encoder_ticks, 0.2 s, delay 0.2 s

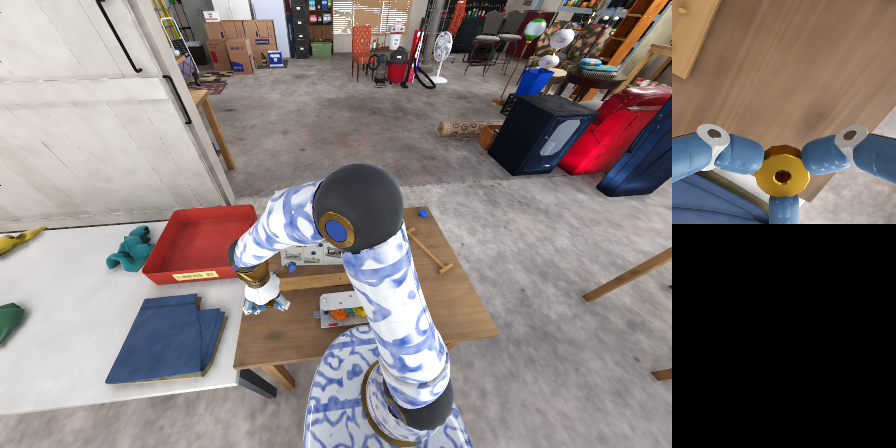R joints -32 23 21 118 -13 40 -120, 315 300 134, 0 0 -100, -100 -2 0, 25, tips 0 -21 131, 17 10 132, -18 10 132. Torso joints 594. Base. Camera 18 141 778, 68 -8 -73, -11 -99 0
1689,2315,2290,3396,1901,2504,682,25,0,-21,131,17,10,132,-18,10,132,594,0,0,2048

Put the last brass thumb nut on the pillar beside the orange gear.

1688,2315,2290,3396,1900,2504,683,10,0,-18,130,12,8,130,-12,7,128,594,-1,-96,2049
